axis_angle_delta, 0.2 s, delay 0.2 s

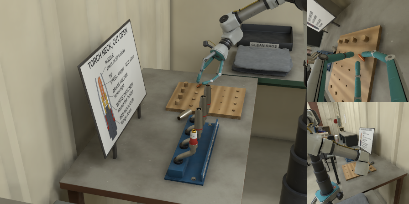R 236 -551 50, 70 43 -57, -49 -29 -82, 24, tips 0 -19 199, 16 9 200, -16 9 200. Base. Camera 831 1052 869, -20 -86 -48, -97 24 -2

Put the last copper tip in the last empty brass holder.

position: 0.1 0.1 -0.5; rotation: -0.88 0.47 -0.04 0.1; gripper: 2.4; index: 0.0 0.0 0.0; middle: 0.0 0.0 0.0
base: 0.0 0.0 0.0
